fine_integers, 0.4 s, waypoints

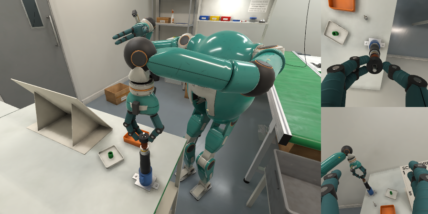R 459 -155 456, 77 62 -12, 57 -77 -29, 126, tips 0 -75 146, 12 74 147, -12 74 147. L 606 196 232, 0 0 -100, -55 83 0, 24, tips 0 23 145, 12 -17 146, -12 -19 146. Base. Camera 772 503 551, -50 -68 -53, -82 58 2
45914,-15497,45588,-19375,-3689,-15483,12610,0,-7490,14558,1151,7363,14674,-1151,7363,14674,60627,19575,23217,-9020,30039,21,2389,0,2303,14504,1151,-1706,14649,-1151,-1886,14636,0,0,0

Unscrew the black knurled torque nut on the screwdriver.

45919,-15491,45582,-19376,-3688,-15482,12610,0,-7487,14559,1151,7360,14675,-1152,7360,14675,60690,19586,23204,3446,31182,-17,3680,0,2767,14511,1151,-2584,14649,-1151,-2568,14637,-12,12,0
